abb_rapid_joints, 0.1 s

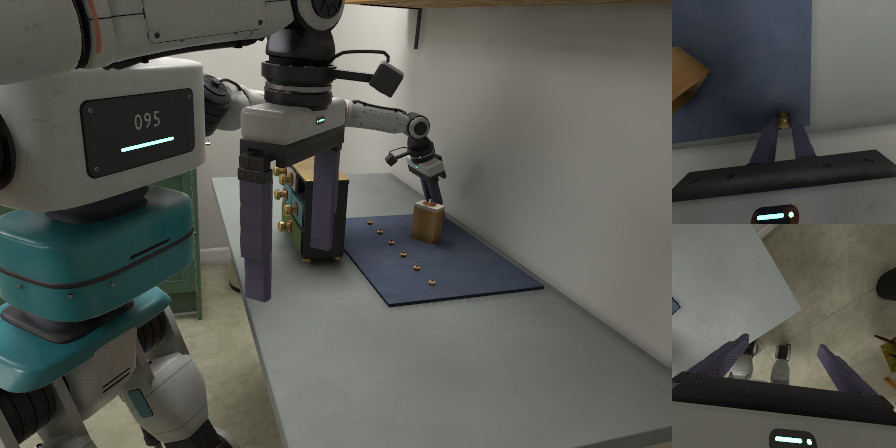R joints 116 27 -92 95 -66 98 -111, 430 -96 261, 0 0 -100, 0 -100 0, 128. L joints 52 81 -59 42 91 -59 2, 391 819 30, 28 25 -93, -67 74 0, 23. Torso joints 322. Base. Camera 664 -539 497, -36 86 -36, 91 41 6
T_ROB_R: MoveAbsJ [115.9,27.5,-91.8,95.1,-66.1,97.8,-111.0], vmax, fine, tool0;
T_ROB_R: g_MoveTo 128.0;
T_ROB_L: MoveAbsJ [52.0,81.3,-59.5,42.2,91.3,-59.0,1.7], vmax, fine, tool0;
T_ROB_L: g_MoveTo 23.2;
Set_torso [322.1];
Set_base [0.0,0.0,0.0];

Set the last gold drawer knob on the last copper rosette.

T_ROB_R: MoveAbsJ [116.0,27.5,-91.7,95.2,-66.1,97.8,-110.9], vmax, fine, tool0;
T_ROB_L: MoveAbsJ [49.4,87.3,-60.1,51.6,93.0,-58.4,6.5], vmax, fine, tool0;
T_ROB_L: g_MoveTo 11.9;
Set_base [-0.1,0.0,0.0];
